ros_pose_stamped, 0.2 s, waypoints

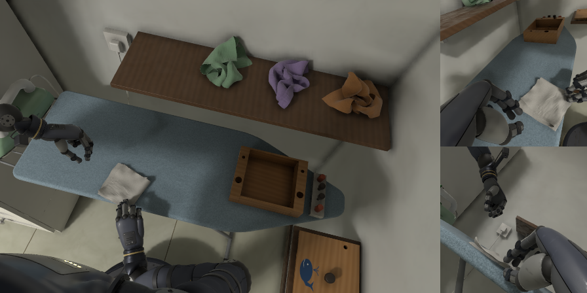R 331 42 892, 79 39 -47, 42 20 88, 6, tips 15 35 125, 24 54 127, 6 57 126, -10 40 66, -21 39 59. L 424 191 992, -30 -30 -90, -71 71 0, 8, tips 15 -35 125, 24 -58 125, 7 -58 125, -10 -40 66, -21 -39 60. Base. Camera 120 -253 1833, 47 5 -88, 22 -97 7
right_pose: {position: {x: 0.3315, y: 0.0421, z: 0.8920}, orientation: {x: 0.455, y: 0.726, z: 0.439, w: 0.271}}
right_gripper: {position: 0.0062}
right_thumb: {thumb_x: 0.0152, thumb_y: 0.0347, thumb_z: 0.1247}
right_index: {index_x: 0.0245, index_y: 0.0542, index_z: 0.1266}
right_middle: {middle_x: 0.0061, middle_y: 0.0574, middle_z: 0.1258}
right_ring: {ring_x: -0.0096, ring_y: 0.0400, ring_z: 0.0657}
right_little: {little_x: -0.0214, little_y: 0.0390, little_z: 0.0595}
left_pose: {position: {x: 0.4243, y: 0.1909, z: 0.9916}, orientation: {x: 0.372, y: -0.902, z: 0.083, w: 0.202}}
left_gripper: {position: 0.0078}
left_thumb: {thumb_x: 0.0148, thumb_y: -0.0353, thumb_z: 0.1245}
left_index: {index_x: 0.0240, index_y: -0.0577, index_z: 0.1255}
left_middle: {middle_x: 0.0066, middle_y: -0.0584, middle_z: 0.1255}
left_ring: {ring_x: -0.0100, ring_y: -0.0400, ring_z: 0.0661}
left_little: {little_x: -0.0214, little_y: -0.0394, little_z: 0.0598}
base: {forward: 0.0000, left: 0.0000, turn_left: 0.000}

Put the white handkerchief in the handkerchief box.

right_pose: {position: {x: 0.3300, y: 0.0420, z: 0.8916}, orientation: {x: 0.455, y: 0.726, z: 0.439, w: 0.271}}
right_gripper: {position: 0.0000}
right_thumb: {thumb_x: 0.0152, thumb_y: 0.0397, thumb_z: 0.1247}
right_index: {index_x: 0.0235, index_y: 0.0462, index_z: 0.1246}
right_middle: {middle_x: 0.0061, middle_y: 0.0514, middle_z: 0.1258}
right_ring: {ring_x: -0.0097, ring_y: 0.0400, ring_z: 0.0658}
right_little: {little_x: -0.0215, little_y: 0.0389, little_z: 0.0593}
left_pose: {position: {x: 0.4242, y: 0.1909, z: 0.9916}, orientation: {x: 0.372, y: -0.902, z: 0.083, w: 0.202}}
left_gripper: {position: 0.0077}
left_thumb: {thumb_x: 0.0154, thumb_y: -0.0355, thumb_z: 0.1242}
left_index: {index_x: 0.0241, index_y: -0.0579, index_z: 0.1255}
left_middle: {middle_x: 0.0066, middle_y: -0.0591, middle_z: 0.1254}
left_little: {little_x: -0.0212, little_y: -0.0395, little_z: 0.0599}
